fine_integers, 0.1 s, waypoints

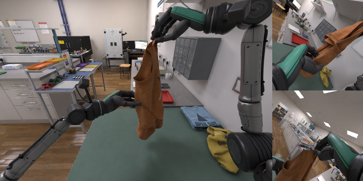R 502 -69 1429, 41 61 -68, 38 56 74, 0, tips 17 44 122, 20 59 126, 4 55 124, -12 51 122, -28 53 110. L 472 -8 1211, -4 -99 -14, -100 4 0, 32, tips 15 -25 124, 21 -71 125, 4 -74 125, -13 -70 122, -27 -72 109. Base. Head 0 26. Camera 105 0 1448, 89 0 -47, 0 -100 0
50208,-6904,142947,7778,25645,11299,0,1671,4442,12179,1975,5866,12569,415,5476,12438,-1245,5121,12205,-2795,5282,10959,47205,-849,121092,12766,-13338,11079,3245,1510,-2465,12387,2076,-7053,12536,404,-7366,12518,-1269,-7016,12183,-2733,-7240,10883,0,0,0,-3,4559

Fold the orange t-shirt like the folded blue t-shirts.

50190,-6845,142910,7776,25642,11301,0,1915,6639,11066,1965,4098,11829,476,4844,12141,-1245,5114,12206,-2789,5277,10959,47172,-834,121102,12793,-13364,11066,2853,1509,-2531,12417,2078,-6846,12534,405,-6935,12517,-1269,-6850,12182,-2727,-7067,10881,-2,7,-6,-11,4585
